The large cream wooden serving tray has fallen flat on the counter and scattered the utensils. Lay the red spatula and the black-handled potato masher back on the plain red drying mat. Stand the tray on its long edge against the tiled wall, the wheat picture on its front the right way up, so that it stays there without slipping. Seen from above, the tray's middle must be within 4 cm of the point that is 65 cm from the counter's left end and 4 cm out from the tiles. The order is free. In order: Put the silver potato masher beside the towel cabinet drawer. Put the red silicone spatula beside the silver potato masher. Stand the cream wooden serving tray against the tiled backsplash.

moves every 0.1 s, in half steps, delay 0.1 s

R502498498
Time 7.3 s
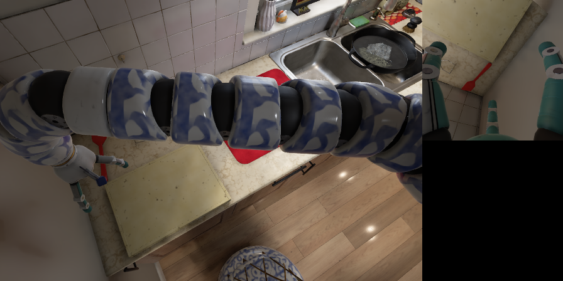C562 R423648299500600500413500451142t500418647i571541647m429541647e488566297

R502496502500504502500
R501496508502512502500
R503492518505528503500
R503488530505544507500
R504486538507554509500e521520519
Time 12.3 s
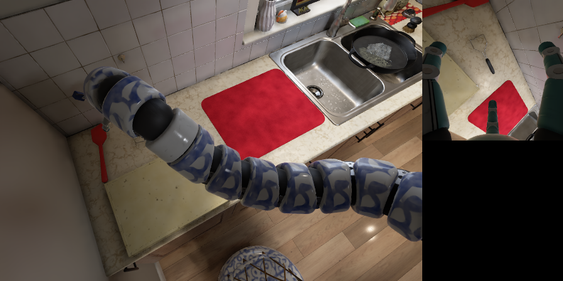C562 R432646355476587543554475580142t500418647i571541647m429541647e502609293

R501548496e500550502
R502550498e500552502
R500550498e500554502
R500552498e500554502
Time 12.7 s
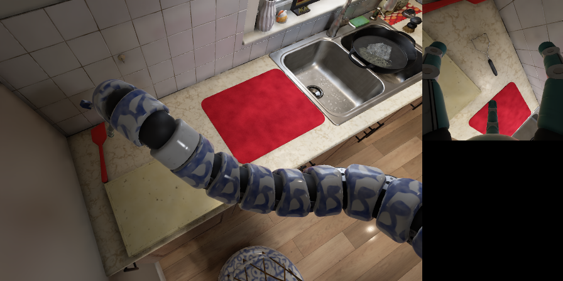C562 R432654355475587543554475580142t500418647i571541647m429541647e502617292

R500552498e500554502
R502550498e500552502
R502550498e500552502
R501548496e500552502
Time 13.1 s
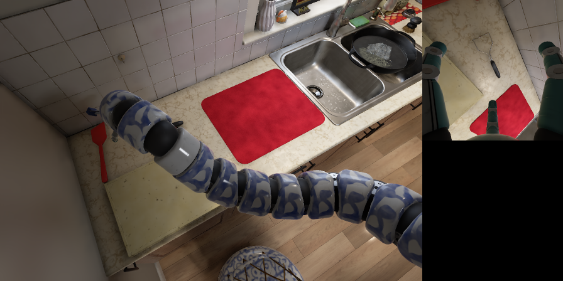C562 R432663355475587543554475580142t500418647i571541647m429541647e502626293

R500552498e500554502
R500552498e500554502
R500552498e500554502
R502552498e500554502
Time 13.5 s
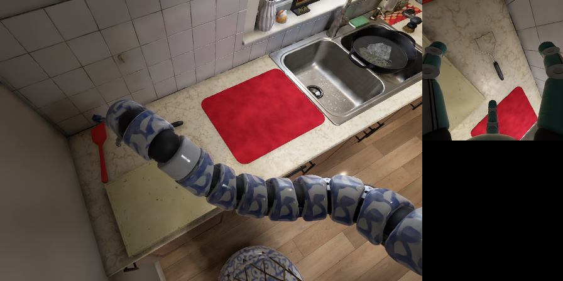C562 R432671355475587543554475580142t500418647i571541647m429541647e501635293

R502550498e500552502
R502548498e500550502
R500546498e500548502
R500546498e500548502
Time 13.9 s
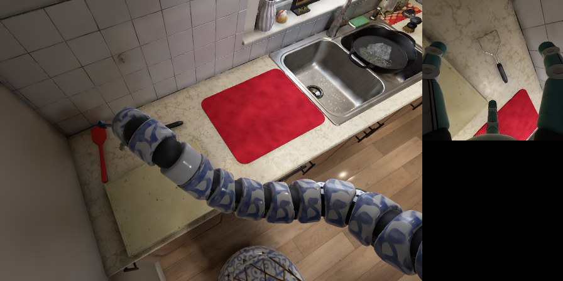C562 R432680355475587543554475580142t500418647i571541647m429541647e502643292

R500546498e500548502
R502548498e500550502
R502546498e500550502
R502552498e500554502
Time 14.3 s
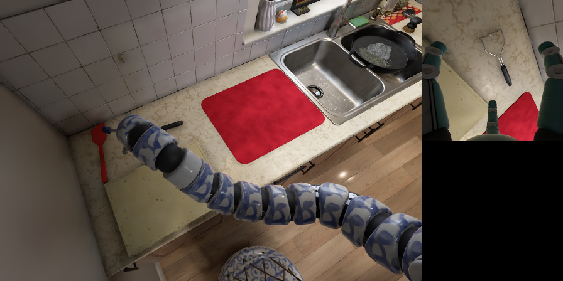C562 R432687355475587543554475580142t500418647i571541647m429541647e501651293

R500552498e500554502
R500552498e500554502
R500548498e500552502
R502542498e500548502
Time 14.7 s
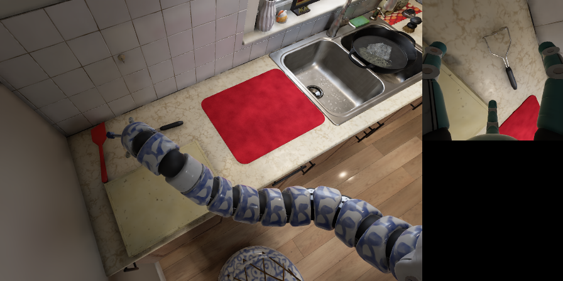C562 R432695355475587543554475580142t500418647i571541647m429541647e501660293

R502534498e501540504
R502522498
hold
hold
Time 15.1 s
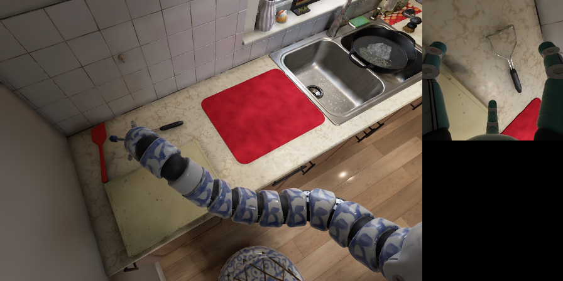C562 R432702355475587543554475581142t500418647i571541647m429541647e501667293

hold
R502512498
R502524498e494528489
R504546497500502500500e491548481
R504560497
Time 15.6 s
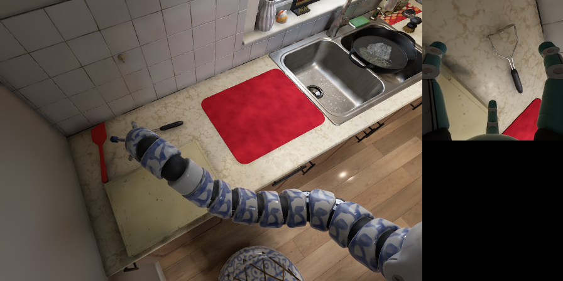C562 R432703355475587543554475580142t500418647i571541647m429541647e501668292

R506570499
R504564497
R507552491
R509538480500500500500
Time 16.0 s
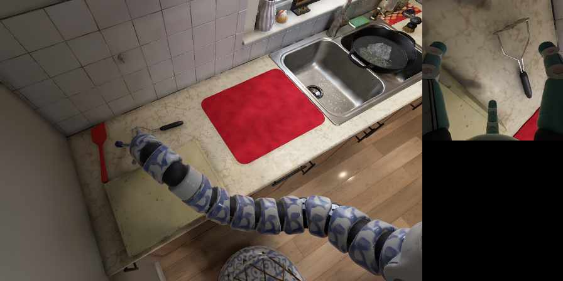C562 R433714355476587543555475580142t500418647i571541647m429541647e501677290

R519524465495500497500
R527514453489500494500
R531508442485500492500
R533506436482500491500
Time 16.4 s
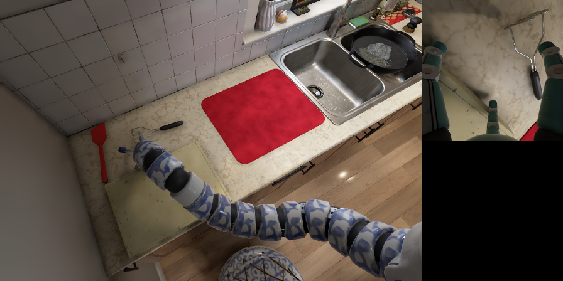C562 R435719351477588541554476581142t500418647i571541647m430541647e502681285

R534504432482500489500
R534502434482500489500m498499500
R526498449484500490500
R519496465489500492500
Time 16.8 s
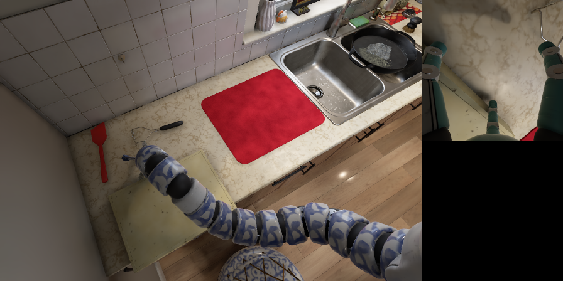C562 R441720340481593532553482583142t500418647i571541647m429541647e502679279

R509496482
R501494496m501500500
R498494500498500498500
hold
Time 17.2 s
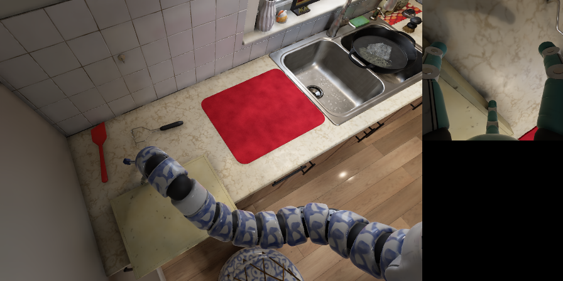C562 R443720336484595528552484584142t500419647i571541647m429541647e502678279

hold
hold
R502498500
hold
hold
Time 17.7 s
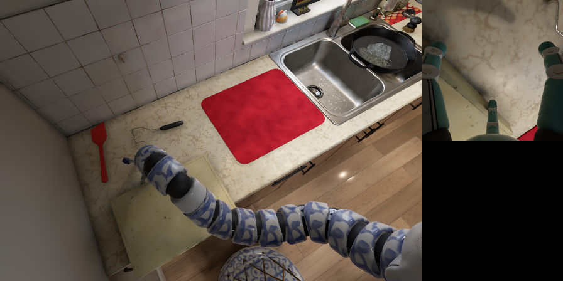C562 R443720336485595527552485584142t500418647i571541647m429541647e502677280

R502496498
hold
R502498498
hold
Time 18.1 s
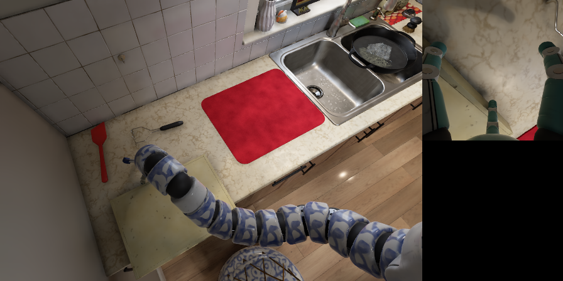C562 R443719336485595527552485584142t500418647i571541647m429541647e502677280

hold
R498492500t500512500i490494500m510494500
R496482503
R489464510t500510499i491495499m509495499
R484448517t500507499i491495499m508495499
R483438533t500506500i490494500m509495500e500444565
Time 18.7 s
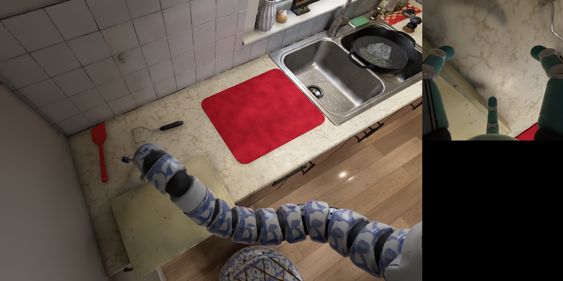C562 R442717337485595527552485584123t500430647i560535647m440535647e501675281

R485438549496502503500t500506500i491495500m509495500e510436592
R497448573493504505500t500506500i495497500m504498500e522442616
R511466593489504508500t500507500i497498500m504498500e529458631
R524480614485506510500t500499501i495497500m505497500
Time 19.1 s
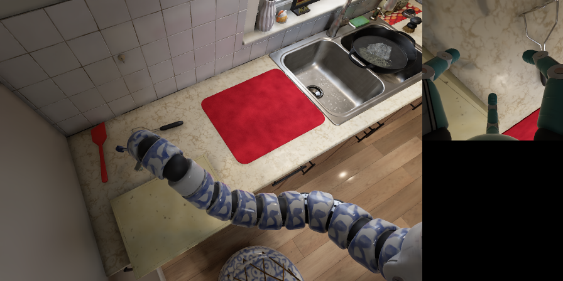C562 R440708344485595526553485584103t500438646i550529647m449529647e502666294

R534492624485506510500t500509501i482490499m518489499
R542500629486506512500t500503500i500501500m500499500
R546502628486506512500i505503500m495503500
R545506617488506514500e566494625
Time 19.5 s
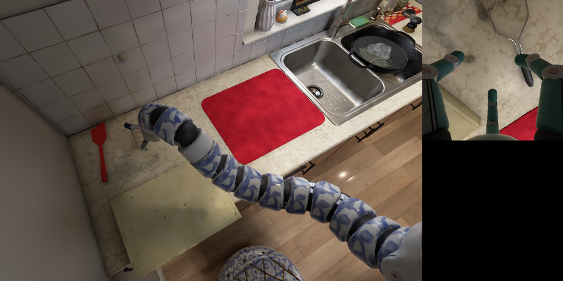C562 R444706363481596519556495582082t500445647i540523646m460523647e507663316

R542514601490506512500e576484614
R534524574493504509500e570484588
R524532549495502507500e560490561
R512532524e542494538
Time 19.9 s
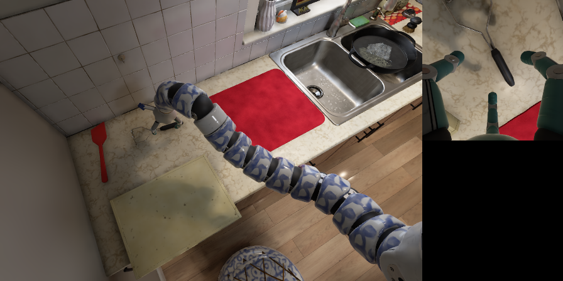C562 R450707380476596514559503581096t500444647i548528647m451528647e518661335

R503526508e529498518
Re516498510
R499506496500500502500
hold
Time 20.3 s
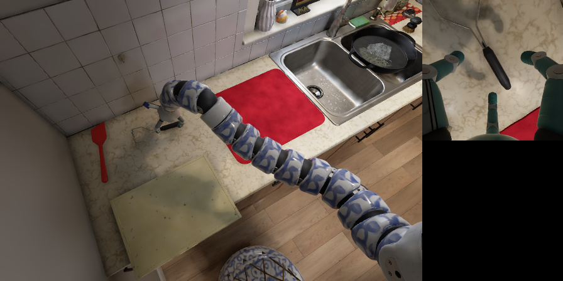C562 R452713385475596513559505580096t500444647i548528647m451528647e524660340

hold
hold
R500498498
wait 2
R497498496
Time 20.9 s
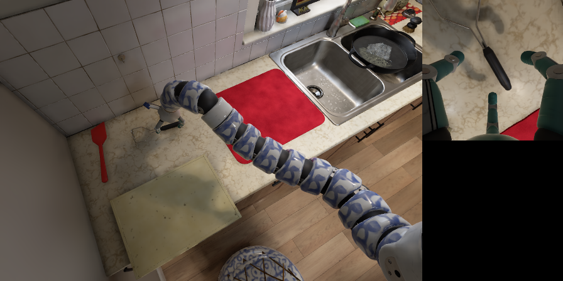C562 R452713385474596513559506580096t500444647i548528647m451528647e524660340

R497498494
hold
hold
hold
hold
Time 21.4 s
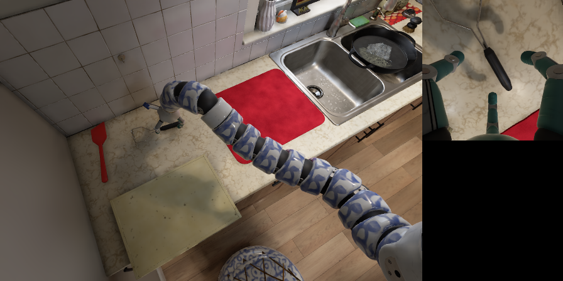C562 R452713384474596513559506580096t500444647i548528647m451528647e524660339

R500506498t500505500i496497500m504498500e507496505
R500514498e511494508
R502528500t500505500i496497500m504498500e516494514
R504538499500502500500i495498500m504497500e518502509
R504542497t500504500i495498500m504497500
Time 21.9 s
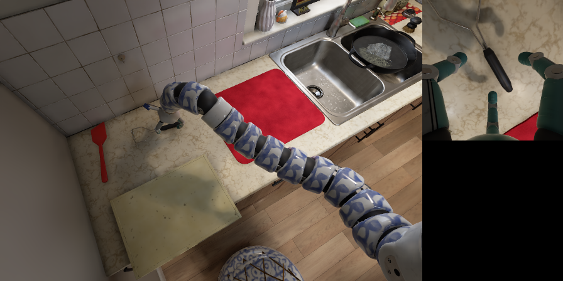C562 R452715385474596513559505580089t500448647i545526647m454527647e525659340

R501542496t500504500i495498500m504497500
R502532498t500504500i496497500m504498500
R502522498t500505500i496497500m504498500
Rt500505500i496497500m505498500
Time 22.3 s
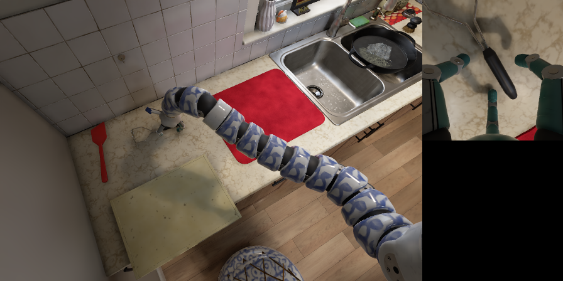C562 R452722385474596513560505580077t500453647i540523647m459523647e527661341

R498508498t500505500i496498500m504498500
Rt500505500i496498500m504498501
R496506501t500505500i496498500m504498501
Rt500505500i496498500m503498501
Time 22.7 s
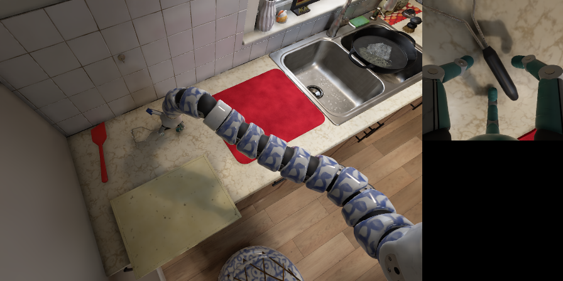C562 R453723385475596513560505580067t500458647i536520647m464521646e527662341

R498506500t500506500i496498500m503498501
Rt500506500i496498500m503498501
R496506499t500506500i496497500m503498501
Rt500506500i496497500m503499501
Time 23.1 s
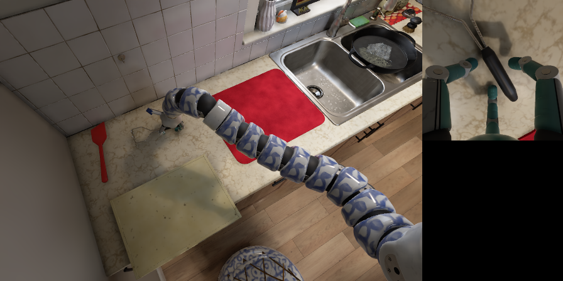C562 R452724385475596513560505580055t500465647i531518647m469517646e527662341

R496504499t500506500i496498500m503499501
Rt500506500i495498500m502499501
R498504498t500506500i496498500m502499501
Rt500506500i496497500m502499501
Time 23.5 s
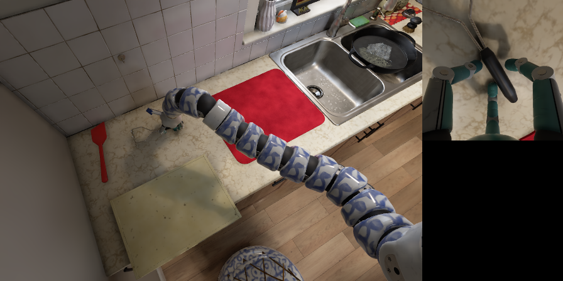C562 R452724386475596513560505580040t500474647i526515647m475514645e526662342

R496504499t500506500i496497500m502499501
Rt500506500i496498500m502499502
R496504499t500501500i495498500
Ri500500499m502499501
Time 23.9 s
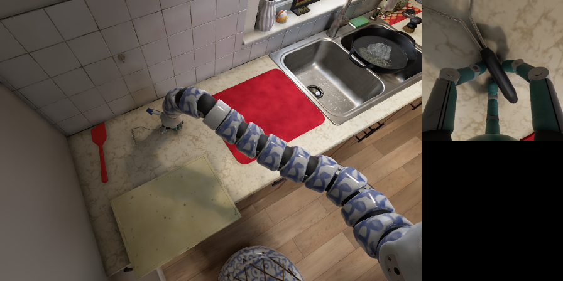C562 R452725386474596513560505580029t500481647i522513647m480512645e526662342

Ri500500499m503499501
Rm503499501
Rm502499501
Ri499500500m503499501
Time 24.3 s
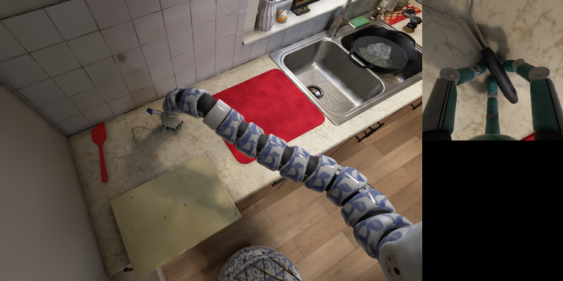C562 R452725386474596513560505580028t500480647i523513647m483509645e526662342

hold
Ri499500500m503499501
Rm503499501
Rm503499501
Rm504499500
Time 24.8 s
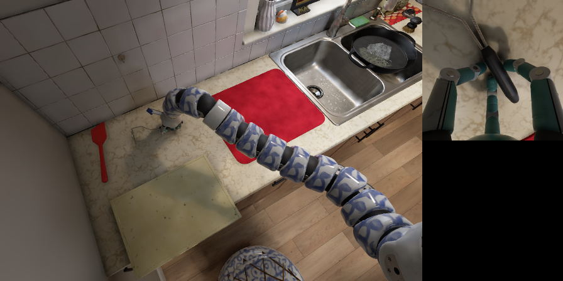C562 R452725386474596513560505580025t500480647i524514647m487507646e527663342

Rm504499500
Rm505499500
Rm504499500
R497494496i498499499m505499500
R497486496m505499500
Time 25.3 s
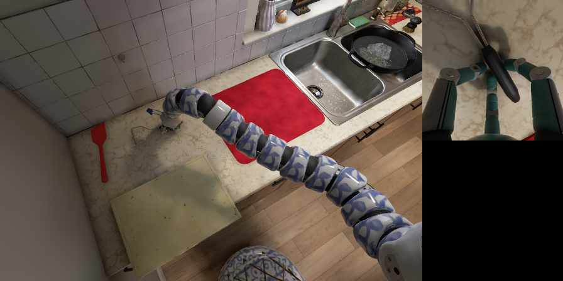C562 R452725386474596513560505580023t500480647i525514647m490504647e527663342

R499472496m506498500
R501456496t500504499i493497498m506498497
R501444496t500509496i487493495m511495492
R501442496t500514494i483490493m515492489
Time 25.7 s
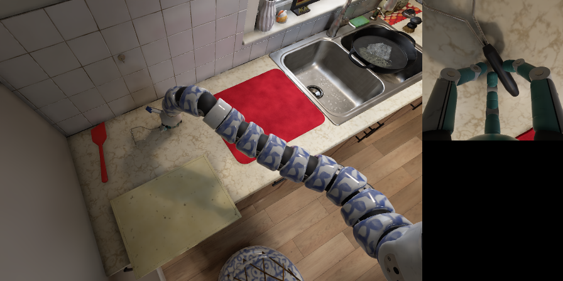C562 R452721386474596513560505580015t500483646i521512646m496502646e527661342

R499452496t500512494i486492493
R499464496t500500503i502501504m495502505
Rt500499503i503502504
Rt500501502i502501503
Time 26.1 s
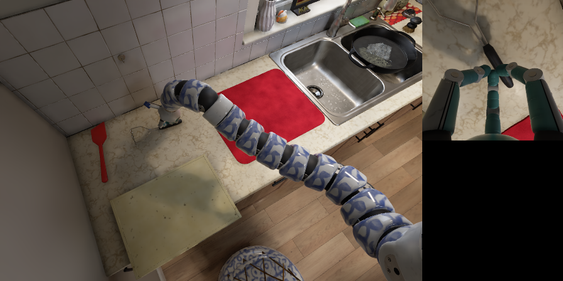C562 R452713386474596513560506580004t500488646i514508645m500501644e526657342

Rt500505500i498499501
R500498498t500506499i497498500
Rt500506499i496498500
Rt500502499i497498500m496501500
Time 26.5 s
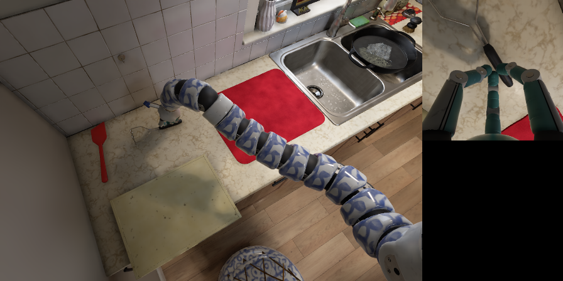C562 R452713386474596513560506580003t500491647i513507646m497503647e526657342

Rt500486499i508505500m483508499
Rt500473500i519511500m477511499
R500500498500500498500t500470500i528516500m468517500
R498500498499500496500t500472500i525514500m472516501
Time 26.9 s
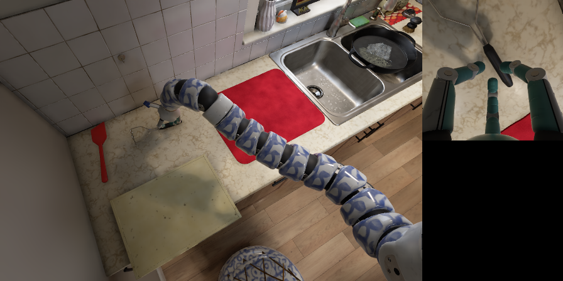C562 R452713386474596513560505580025t500478647i519511647m484509646e526657342

R498502498499500492500
R498502500498500490500
R498502500498500490500
R496502499496500490500
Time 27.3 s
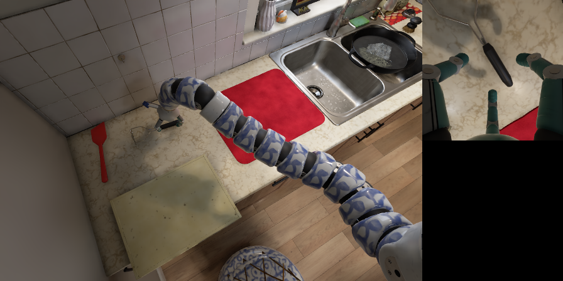C562 R452713386478597512560504580083t500450647i543524647m457525647e524655343

R496502499496502490500
R496502499498502490500
R496502499498502490500
R498502498498500490500
